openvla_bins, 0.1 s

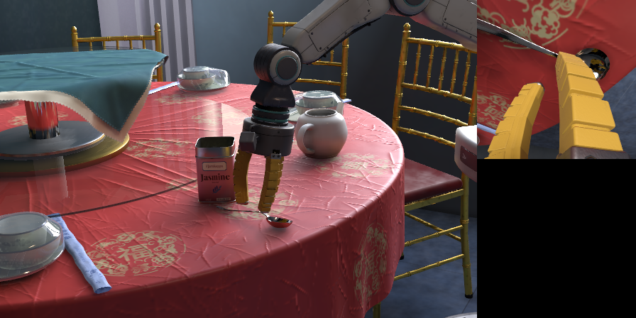R 33 78 1217, -13 96 23, 98 16 -13, 32. Camera 1254, -5 -95 -31

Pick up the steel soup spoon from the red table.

123 127 137 131 133 120 78
